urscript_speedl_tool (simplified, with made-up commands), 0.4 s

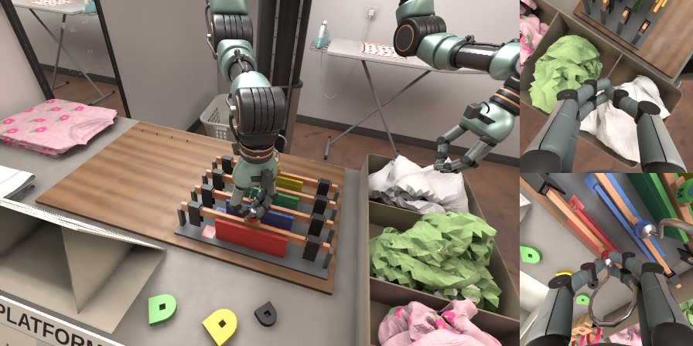R 12 433 391, 0 100 0, 83 0 56, 4, tips 0 -11 145, 12 11 146, -12 9 146. L 430 350 474, -41 91 -10, -23 1 97, 0, tips 0 6 144, 12 -3 146, -12 -3 146. Base. Camera 1397, 4 64 76, 100 -6 0

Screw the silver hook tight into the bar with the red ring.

right: speedl(in_tool([0.006, 0.002, 0.001, 0.00, 0.00, 2.13]), a=5)
right: rq_move(255)
right: set_thumb([0.000, 0.000, 0.000])
right: set_index([0.000, 0.000, 0.000])
right: set_middle([0.000, 0.000, 0.000])
left: speedl(in_tool([0.000, 0.000, 0.000, 0.00, 0.00, 0.00]), a=5)
left: rq_move(255)
left: set_thumb([0.000, 0.000, 0.000])
left: set_index([0.000, 0.000, 0.000])
left: set_middle([0.000, 0.000, 0.000])
set_base([0.000, 0.000, 0.000])
